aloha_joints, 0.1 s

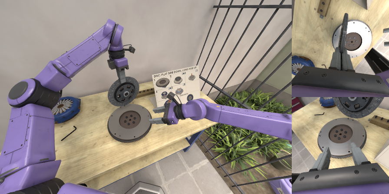R joints 117 45 63 121 124 27 -40, 439 30 1010, 11 81 -57, 99 -13 0, 59. L joints 112 39 96 77 44 147 -59, 543 222 1140, 0 0 -100, -66 -75 0, 8. Torso joints 704. Base. Camera 133 16 1426, 72 14 -68, 19 -98 0
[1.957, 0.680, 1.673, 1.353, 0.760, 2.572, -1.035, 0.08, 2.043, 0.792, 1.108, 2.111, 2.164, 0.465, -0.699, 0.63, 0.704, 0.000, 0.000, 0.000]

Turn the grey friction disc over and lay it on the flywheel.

[1.932, 0.645, 1.741, 1.490, 0.793, 2.593, -0.657, 0.00, 2.045, 0.794, 1.104, 2.115, 2.162, 0.460, -0.696, 0.63, 0.705, 0.000, 0.000, 0.000]
